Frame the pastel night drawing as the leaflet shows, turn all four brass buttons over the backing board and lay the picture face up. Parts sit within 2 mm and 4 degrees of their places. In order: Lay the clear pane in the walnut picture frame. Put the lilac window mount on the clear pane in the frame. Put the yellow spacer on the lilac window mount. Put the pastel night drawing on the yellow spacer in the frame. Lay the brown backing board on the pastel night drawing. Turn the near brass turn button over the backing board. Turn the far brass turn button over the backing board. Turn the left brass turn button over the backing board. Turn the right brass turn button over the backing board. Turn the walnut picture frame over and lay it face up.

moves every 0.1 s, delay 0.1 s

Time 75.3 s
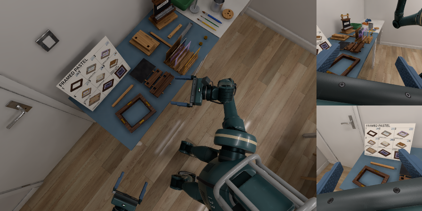C576 R518676312406529519518496598110e599722332 L473709213540506591589519459110e502739120

hold
B500499500
B499495499
B498490499
B496485499
B495481498
B494477497
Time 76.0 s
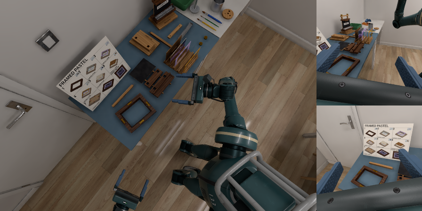C576 R520676315406529519519496598110e601722335 L475709217540506591589519459110e503739123

B494473497
B493469497
B492466496
B491464496
B491463496
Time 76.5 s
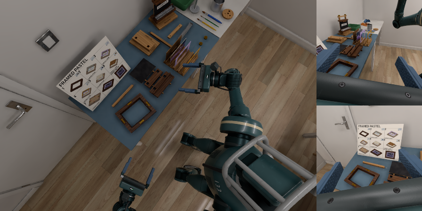C576 R529676329406529520520496598110e610722348 L483709231541506591589519458110e510739137

B490462496
B490461496
B491462496
B491463496
B491464496
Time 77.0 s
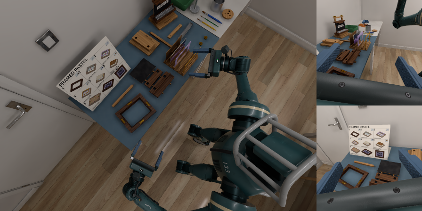C576 R541676348407529521521496598110e622722366 L494709251543506590588519457110e519739156

B492466496
B493469496
B493472497
B494476497
B495480498
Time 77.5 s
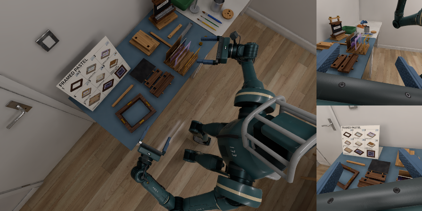C576 R552676364407529523522496597110e633722381 L503709268544506590588519456110e527739173

B496484498
B497489499
hold
hold
hold
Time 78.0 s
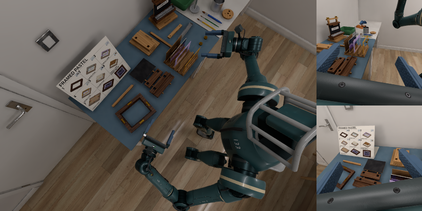C576 R557676371407529523523496597110e638722387 L507709275544507589587519455110e531739180

hold
hold
hold
hold
R500502500 L500502500
R500508500e500508500 L500508500e500508500
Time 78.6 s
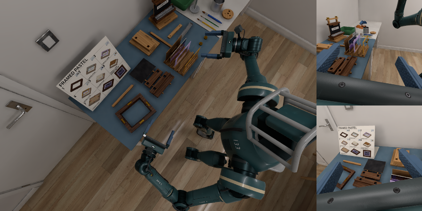C576 R557676371407529523523496597110e638722387 L507709274544506589587519455110e531739180

R500516500e500516500 L500516500e500517500
R500523500e500523500 L500523500e500523500
R500527500e499529498 L500527500e501524500
R500527500e499529498 L500527500e502524500
R500523500e500523499 L500523500e500522500
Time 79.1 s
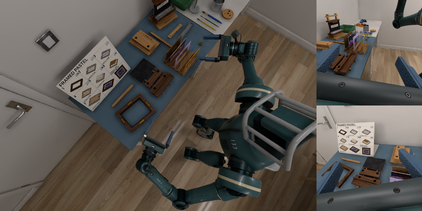C576 R557685371407529523523496597110e638732386 L507718274544506589587519455110e531747180

R500520500e500519501 L500519500e499520500
R500521500e500520501 L500520500e499521500
R500521500e500520501 L500521500e499522500
R500517500e502515503 L500517500e498521501
R500509500 L500509500
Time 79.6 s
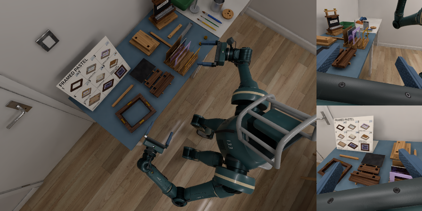C576 R557697371407529523523496597110e637744386 L507730274544506589587519455110e531759179

hold
hold
L500501500
hold
hold
